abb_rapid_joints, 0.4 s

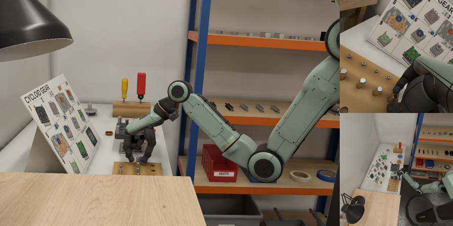R joints -48 17 110 12 -92 -16, 405 459 43, 0 0 -100, 37 93 0, 11, tips 19 35 148, 21 77 150, 8 52 90, -13 48 80. Torso joints 538. Base. Camera -629 715 487, 91 -31 -26, -31 -95 7
MoveAbsJ [-48.5,17.1,110.3,11.9,-92.0,-15.6], vmax, fine, tool0;
g_MoveTo 10.6;
Set_thumb [19.5,35.0,148.2];
Set_index [20.8,77.1,150.0];
Set_middle [8.2,52.3,89.6];
Set_ring [-13.3,48.2,79.6];
Set_torso [538.5];
Set_base [0.0,0.0,0.0];

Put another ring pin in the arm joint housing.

g_MoveTo 3.9;
Set_thumb [19.5,39.0,148.2];
Set_index [21.3,71.1,150.0];
Set_middle [8.2,52.3,89.8];
Set_ring [-13.3,48.2,79.7];
Set_base [-0.2,0.0,0.0];
